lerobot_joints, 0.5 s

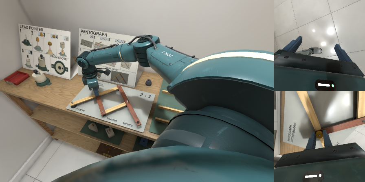R joints 76 32 -98 55 89 -70 143, 581 -282 897, 1 0 -100, -88 48 -1, 24. L joints 28 6 -119 30 66 -59 138, 200 254 547, -31 47 -82, 92 -6 -38, 110. Torso joints 499. Base. Head -48 46. Camera 82 -60 1427, 46 -52 -72, -75 -66 0
{"right_j1.pos": 76.1, "right_j2.pos": 32.4, "right_j3.pos": -98.2, "right_j4.pos": 55.4, "right_j5.pos": 88.7, "right_j6.pos": -70.3, "right_j7.pos": 142.8, "right_grip.pos": 22, "left_j1.pos": 28.1, "left_j2.pos": 5.8, "left_j3.pos": -118.6, "left_j4.pos": 29.7, "left_j5.pos": 65.9, "left_j6.pos": -58.7, "left_j7.pos": 137.7, "left_grip.pos": 100, "t1.pos": 498.6, "forward.pos": 0.0, "left.pos": 0.0, "turn_left.pos": 0.0, "pan.pos": -48.5, "tilt.pos": 46.4}

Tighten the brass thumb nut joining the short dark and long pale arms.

{"right_j1.pos": 76.1, "right_j2.pos": 32.0, "right_j3.pos": -98.3, "right_j4.pos": 54.9, "right_j5.pos": 88.8, "right_j6.pos": -70.7, "right_j7.pos": 141.7, "right_grip.pos": 35, "left_j1.pos": 28.1, "left_j2.pos": 5.8, "left_j3.pos": -118.6, "left_j4.pos": 29.7, "left_j5.pos": 65.9, "left_j6.pos": -58.7, "left_j7.pos": 137.6, "left_grip.pos": 100, "t1.pos": 498.6, "forward.pos": -0.1, "left.pos": 0.0, "turn_left.pos": 0.0, "pan.pos": -48.5, "tilt.pos": 46.4}
